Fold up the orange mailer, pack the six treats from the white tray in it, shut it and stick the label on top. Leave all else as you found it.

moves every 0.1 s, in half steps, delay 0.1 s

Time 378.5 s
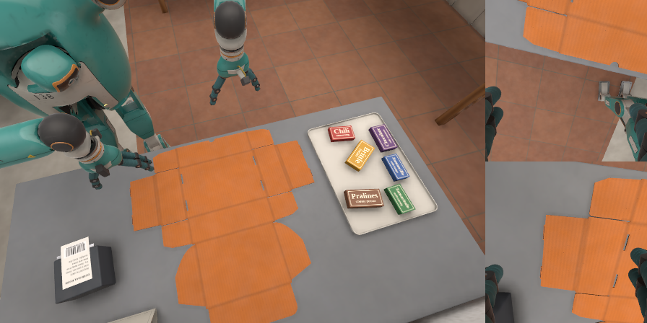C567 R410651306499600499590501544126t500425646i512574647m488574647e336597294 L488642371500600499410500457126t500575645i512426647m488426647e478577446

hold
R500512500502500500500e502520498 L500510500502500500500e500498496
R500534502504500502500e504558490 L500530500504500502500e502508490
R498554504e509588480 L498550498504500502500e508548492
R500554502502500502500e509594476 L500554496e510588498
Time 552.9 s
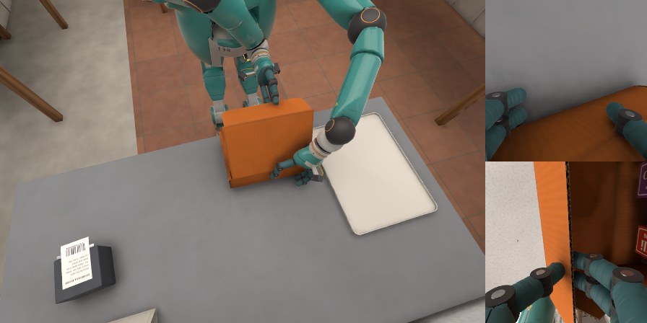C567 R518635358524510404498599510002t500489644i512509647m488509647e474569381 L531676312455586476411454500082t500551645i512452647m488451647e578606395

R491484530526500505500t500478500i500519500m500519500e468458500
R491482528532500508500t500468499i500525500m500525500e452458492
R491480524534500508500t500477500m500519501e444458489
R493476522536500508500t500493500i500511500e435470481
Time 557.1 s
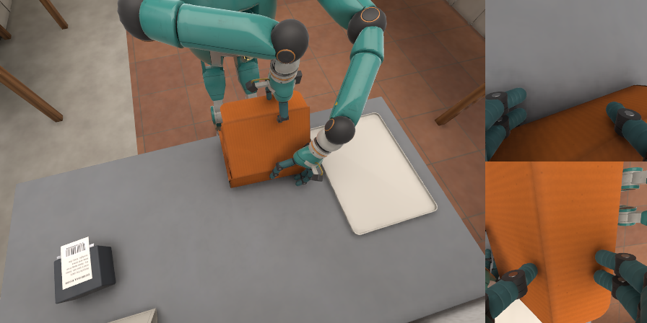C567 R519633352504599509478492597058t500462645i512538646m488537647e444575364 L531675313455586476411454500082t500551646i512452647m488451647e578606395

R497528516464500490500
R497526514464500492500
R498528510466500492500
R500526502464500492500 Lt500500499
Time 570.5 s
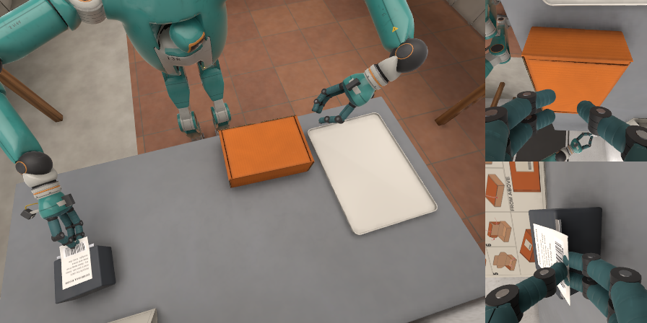C567 R377668262532553421481585549000t500494644i512505645m488505646e324606367 L553641351437577486522500402022t500520646i512481647m488481647e568585429

R489478529
R484462539
R486452537
R486444535
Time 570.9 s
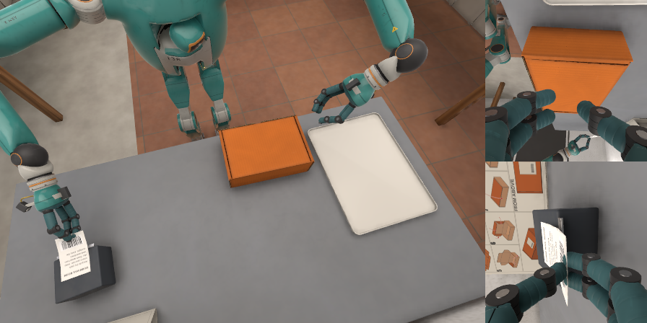C567 R374664267531553421481585549000t500494644i512505645m488505645e320602371 L553641351437577486522500402022t500520646i512481647m488481647e568585429

R486434535
R484430537
R486436537
R493462524
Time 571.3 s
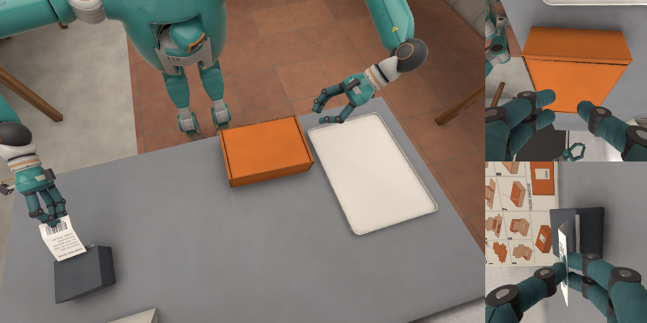C567 R371650275531553421481585549000t500494644i512505645m488505645e314592380 L553641351437577486522500402022t500520646i512481647m488481647e568585429

R498488506
hold
hold
R539498518
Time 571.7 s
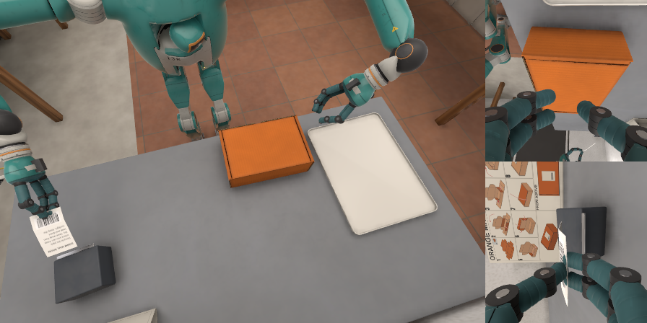C567 R370645278531553421481585550000t500494644i512505645m488505645e313588383 L553642351437577486522500403022t500520646i512481647m488481647e568585429

R578498536500502500500e509506484
R594498541500504500500e515508475
R594496541498504500500
R594500543500504500500
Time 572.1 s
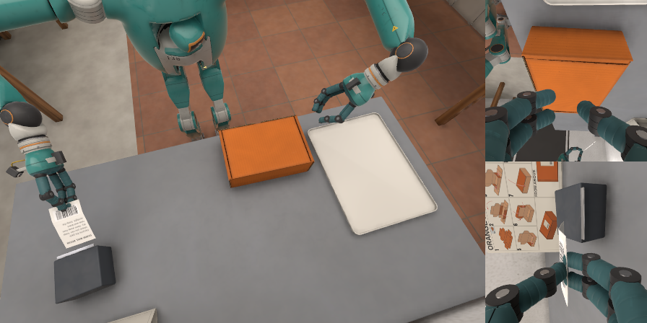C567 R383644284530553421481585550000t500494644i512505645m488505645e315589380 L553641351437577486522500402022t500520646i512481647m488481647e567585429

R592498540
R592498540500502500500
R592498540500504500500e545524448
R594498541e555524445
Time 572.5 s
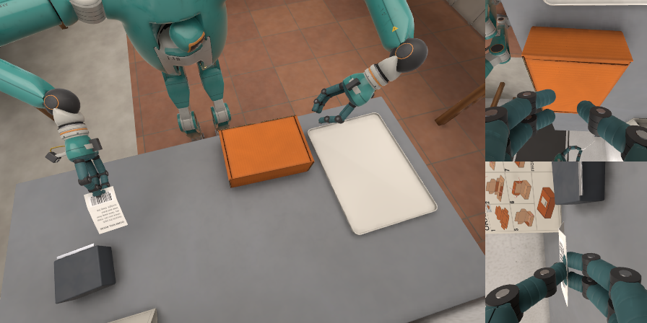C567 R404644294528553420482585550000t500494644i512505645m488505645e321595371 L553641351437577486522500402022t500520646i512481647m488481647e568585429

R594498543500502500500e567528443
R592498542500504500500e573528443
R592498540500504500500e583528446
R592498540500504500500e589526450
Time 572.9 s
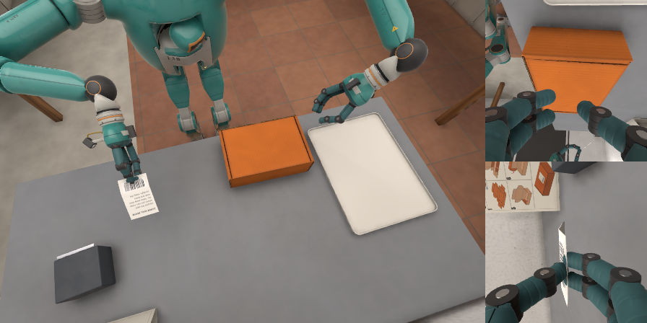C567 R424643303526553419484585550000t500494644i512505645m488505645e335601358 L553641351437577486522500402022t500520646i512481647m488481647e568585429

R592498540e596524457
R592502542500504500500e602524461
R592498542e608520469
R592498542502502500500e609516477
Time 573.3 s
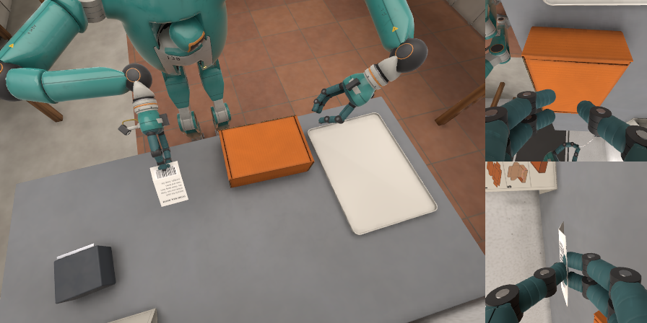C567 R444643312524553419485585551000t500494644i512505645m488505645e356606348 L553641351437577486522500403022t500520646i512481647m488481647e567585429

R592496542502504500500e611508485
R592498542500504500500e615482492
R594498543e616452500
R592498542500502500500e616440510
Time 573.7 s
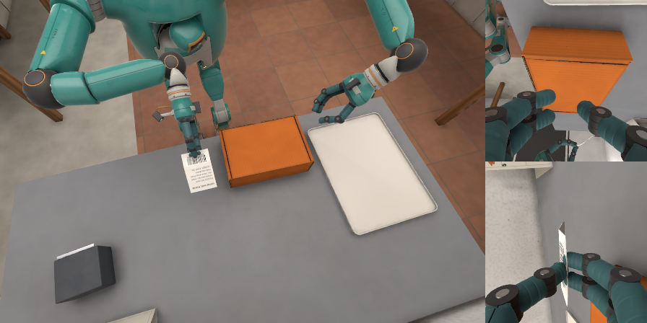C567 R464642321522553418486585551000t500494644i512505645m488505645e381607345 L553641351437577486522500402022t500520646i512481647m488481647e567585429

R592496542500504500500e611442519
R592498542e611452531
R592498542502502498500e606466539
R590498542502502498500e598488543
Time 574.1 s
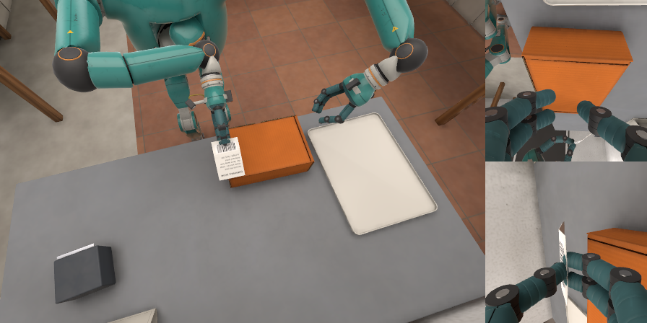C567 R484642331520553417487585551000t500494644i512505645m488505645e406595349 L553641351437577486522500402022t500520646i512481647m488481647e567585429

R586502542500502500500 L494502496502500500500
R576510540500502500500 L467512476508500502500
R564524537 L438528457514500503500
R550540534 L424534446516502503500
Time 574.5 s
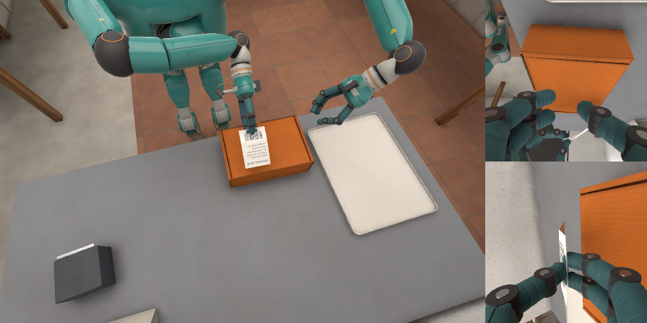C567 R503643340518553417489585552000t500494644i512505645m488505645e426595359 L551642349437577488522503403022t500520646i512481647m488481647e566586426

R538548534e544520536 L423532446518502505500
R521550529t500525484i500478488m500480489e535506530 L424534450518500505500
R507548524 L426534454514500503500
R497546520 L430534467508500500500
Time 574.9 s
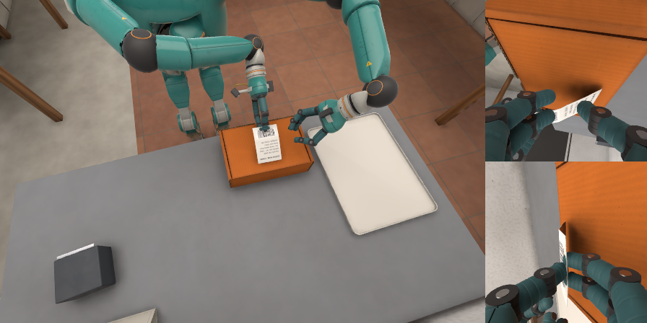C567 R512653347518553417489585552000t500494644i512505645m488505645e436599367 L534650338434575499521517404022t500520646i512481647m488481647e558591410

R495540516 L435532481504500500500
R498522510 L440534489
R500508504 L444534491
L466532496
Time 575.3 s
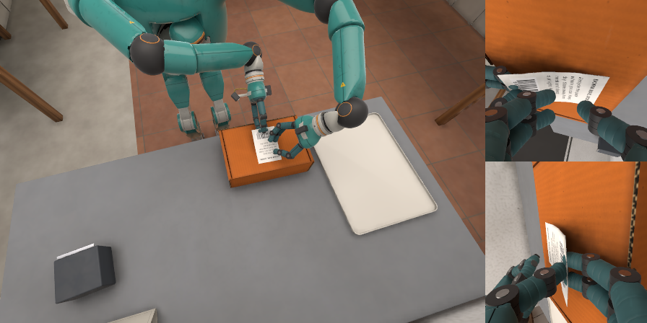C567 R511661350518553417489585552000t500494644i512505645m488505645e438604368 L519657332434575503520521404022t500520646i512481647m488481647e553595403

L488528499e496506496
L498518500
L500512500
Lt500501500
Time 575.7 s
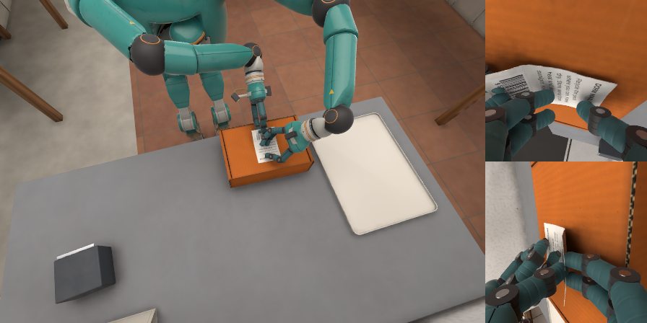C567 R511661350518553417489585552000t500493644i512505645m488505645e437604368 L515662332434575502520521404022t500519645i512480646m488481647e552596402

hold
Rt500520488i500484491m500484492 Li500502500
Rt500507497i500494498m500494498 Lt500502501
Rt500499500i500501500m500501500
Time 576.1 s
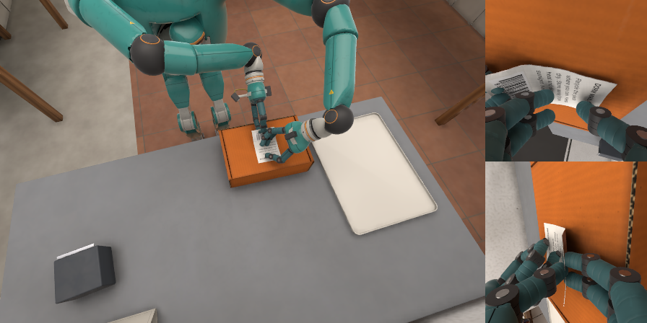C567 R511661350518553417489585552000t500493644i512505645m488505645e437604368 L515662332434575502520521404021t500519645i512480646m488481647e552596401

Rt500498500i500502500m500502500 Li500503501
Rt500497499i500503499m500503499 Lt500503501
Rt500496499i500503499m500504499
Rt500495501i500506500m500507500
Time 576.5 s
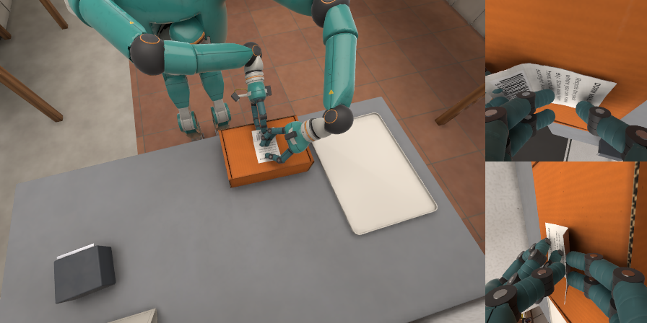C567 R511661350518553417489585552000t500491644i512509646m488508646e437604368 L515662331434575502521521404021t500519645i512480647m488481647e552596401

Rt500496501i500506500m500507500 Lt500504501
Rt500497501i500505500m500506500 Li500502499
R500500502t500498501i500504501m500504500
Lt500504502i500502499
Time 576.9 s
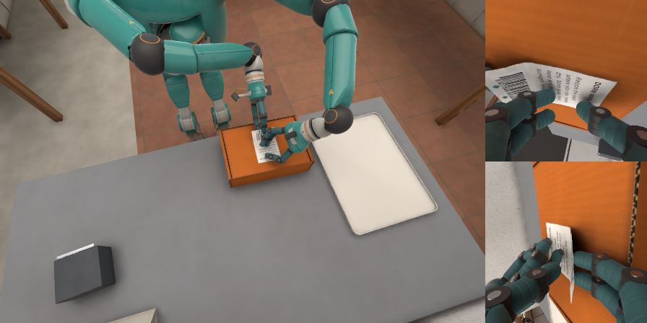C567 R511661350518553417489585552012t500486645i512515646m488515646e437604368 L515662331434575502521520404021t500519645i512481647m488481647e552596402

R500500504m500503500 Lt500505502
Rt500499500
hold
Rm500501500 Lt500506502
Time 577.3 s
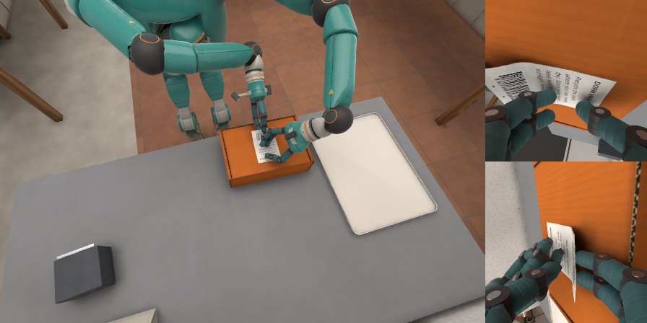C567 R511660350518553417489585552015t500484646i512517647m488517646e437603368 L515662331434575501521520404020t500518645i512482646m488481647e552596402

R500500502i500500501m500500501
R500500502i500499500 Lt500507502i500499500
R497500514502500500500m500499501
R493500528506500502500i500498499m500498500
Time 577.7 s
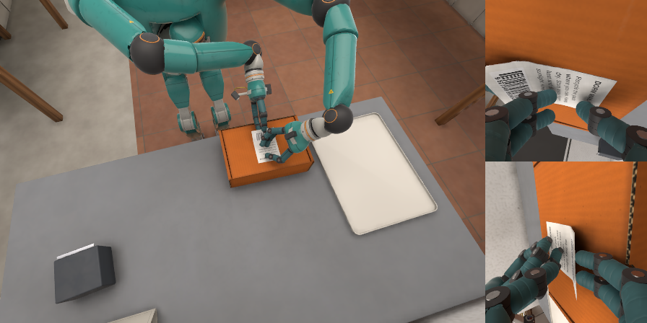C567 R511660351519553417489585552016t500484645i512517647m488517647e438603368 L515662331434575501521520404020t500519645i512482646m488481647e552596402

R492500534506500502500 Lt500507503i500499500
R494500536506500500500e512484511
R492500536506500500500e513472513 Lt500507503
R492498532506502502500e510480510
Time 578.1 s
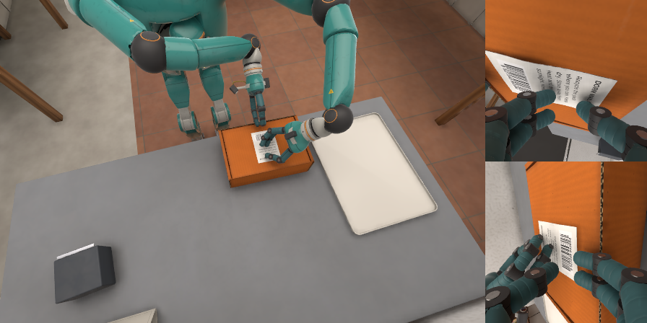C567 R510660358518557420488582555014t500484645i512515647m488515647e439602369 L515662331434575501521520404021t500519645i512481646m488481647e552596402

R495500520 Lt500508502
R500500506502500500500
hold
Lt500508502
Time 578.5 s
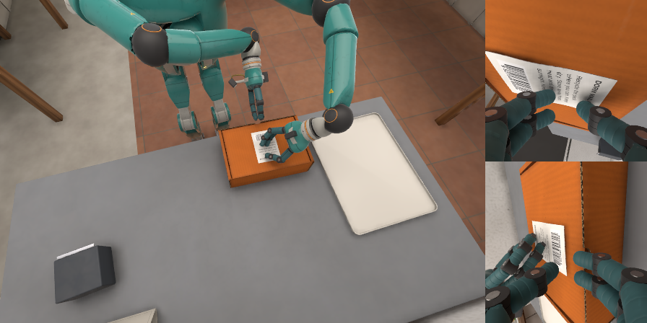C567 R508660363517559421488581557014t500484645i512515647m488515647e440599371 L515662332434575501521520404021t500519645i512481646m488481647e552596402

R500498496502500500500
R500484496514500503500 L500506500
R498470494528500507500 L500502500t500513502i500496500m500496500
R490462490534500508500 L500500502500500500500t500523501i500488500m500487500
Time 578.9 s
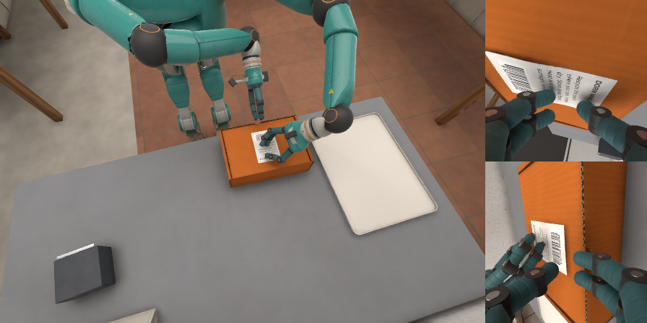C567 R509659363517562424487578561014t500484645i512515647m488515647e439598369 L515662332434575502521520404021t500520645i512481646m488481647e552596402

R481460483534500508500 L500502504498500500500t500533499i500480500m500480500
R463460472534500508500 L502504506498500498500t500538496i500477500m500477500
R448462459534500506500t500496500i500504500m500504500 L502508504498500498500t500533495
R438466453530500503500t500487500i500512500m500512500 L502510504t500524496
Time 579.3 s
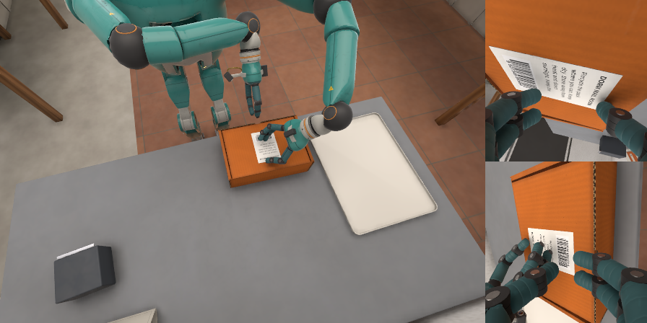C567 R504650360513580442483560578014t500484645i512515647m488515647e430593362 L514661333434575500520518404065t500545645i512463647m488463647e553595403

R434472453526498503500t500480500i500520500m500520500 L502510504500500500500t500514497
R428480452518496499500t500482500i500519500m500519500 L504510504500498498500t500508499
R422484450512496495500 L504508504500498498500t500503500
R418488450510496494500 L504508506500500498500t500499501
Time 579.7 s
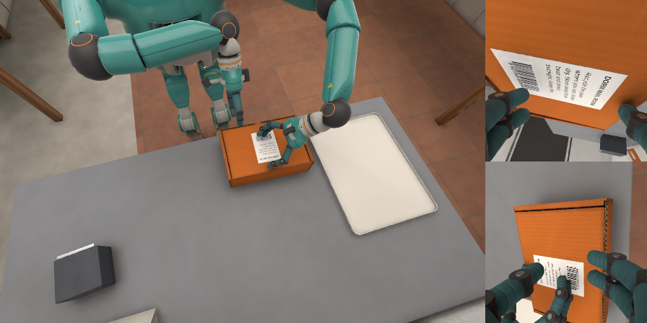C567 R489644350513590458481544588049t500466646i512532647m488533647e411592351 L514661333434575498521516403091t500562642i512454647m488454647e555594405

R418488452508496492500i500502500 L504508506500500500500t500495502
R418490452508498492500 L502508506t500492502
R418490452508498492500e392498493 L502506508500498500500t500489503
R418490452508496492500 L502506510t500486503
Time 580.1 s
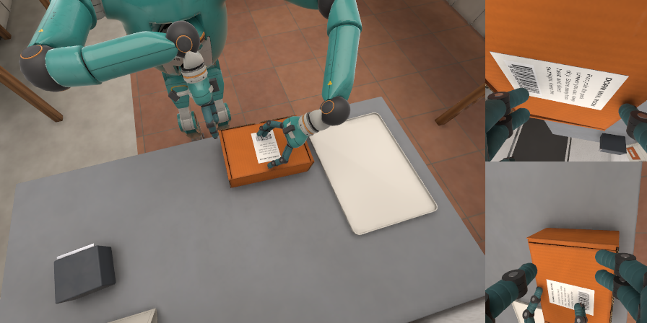C567 R471641340519592465481538590059t500461646i512538647m488538647e387593345 L514661334435576496521513403091t500562643i512454647m488454647e556594407

R422488454508496494500 L502506510502500498500t500486502
R451494472506498496500 L500506508500500498500t500488501
L500506508t500489500
L502506508500502500500t500492500
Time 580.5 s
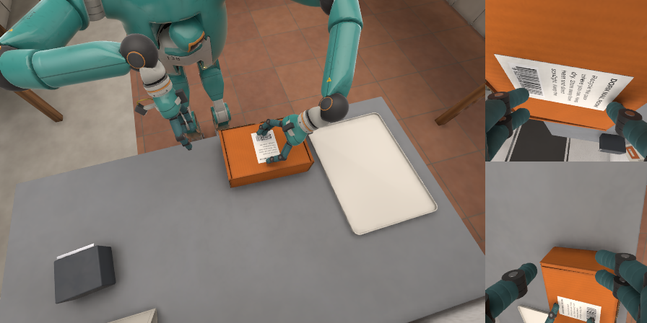C567 R456639331524593471480534592060t500461646i512538647m488538647e368593346 L513662335435576494522511403078t500549646i512454647m488454647e557593409

L502506508
L502504510500500500500
L502504510
L502506506500500500500t500495499
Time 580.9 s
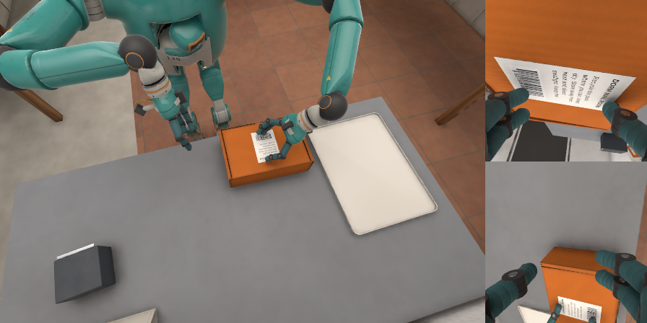C567 R456639331524593471480534592060t500461646i512538647m488538647e368593346 L513662336435576493521509403074t500545646i512454647m488454647e558592410

L500508504t500496499
L500510504
L502510504t500497500
L502510504t500498500
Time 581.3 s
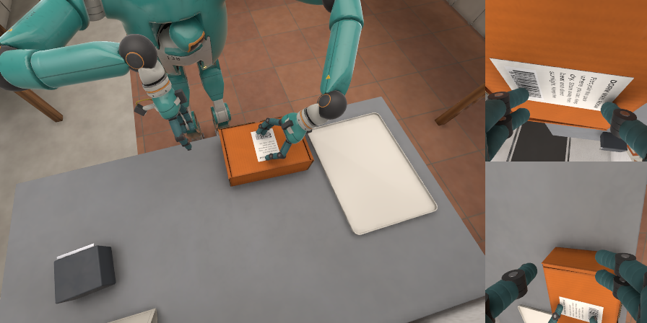C567 R456639331524593471481534592060t500461646i512538647m488538647e368593346 L513662336435576492521508403073t500545645i512454647m488454647e559593411

hold
Lt500499501
hold
L504504506t500500501
L518472509
L537438512
L559432519t500501500
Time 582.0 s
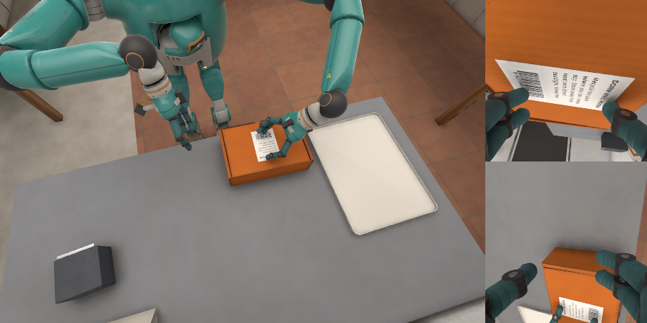C567 R456639331524593471481534592060t500461646i512538647m488538647e368593346 L515661337436576493521508403074t500546646i512454647m488454647e560592412

L577452528
R500502500 L589468532
L593474532
L595476533e511492525
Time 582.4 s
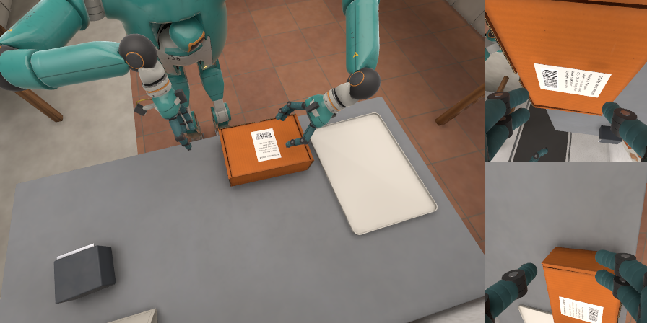C567 R456639331524593471481534592060t500461646i512538647m488538647e368593346 L531649343436576493521509403075t500546646i512454647m488454647e563587419

L592476534
L592476534
L594476535
L592478534
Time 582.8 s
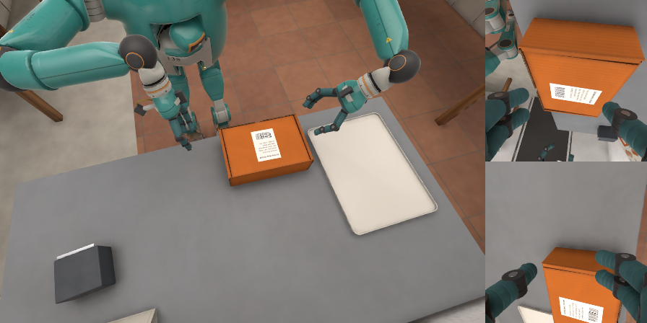C567 R456639331524593471481534592060t500461646i512538647m488538647e368593346 L551643350435576493521509403075t500546646i512454647m488454647e566587424

L585480532
L551488518
L518496505
hold
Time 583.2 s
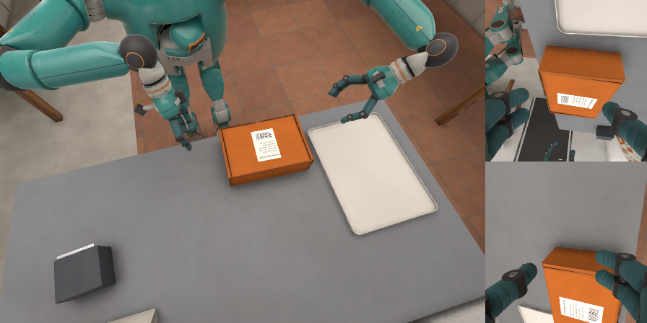C567 R456639331524593471481534592060t500461646i512538647m488538647e368593346 L568639357435576493521509403075t500547646i512454647m488454647e566589423

hold
hold
hold
hold
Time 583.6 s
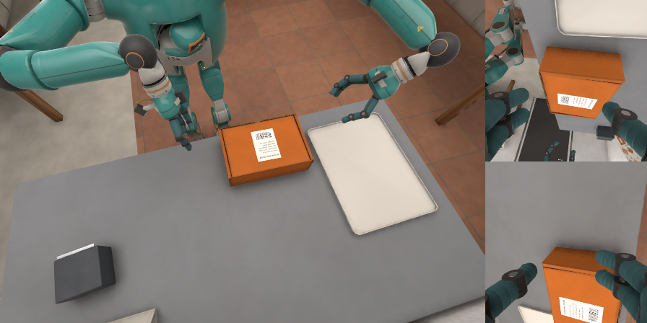C567 R456639331524593471481534592060t500461646i512538647m488538647e368593346 L569639357436576493521509403075t500547646i512454647m488454647e566589423

hold
hold
hold
hold
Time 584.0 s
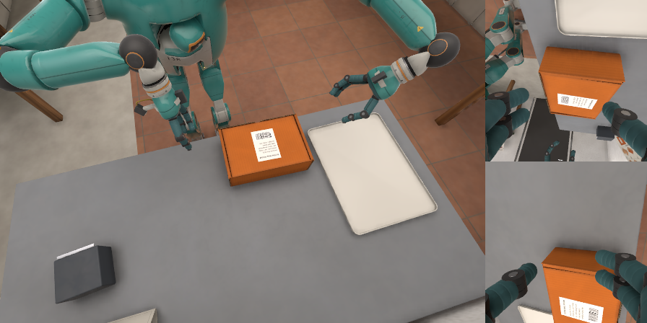C567 R456639331524593471481534592060t500461646i512538647m488538647e368593346 L569639357436576493521509403075t500546646i512454647m488454647e566589423

done
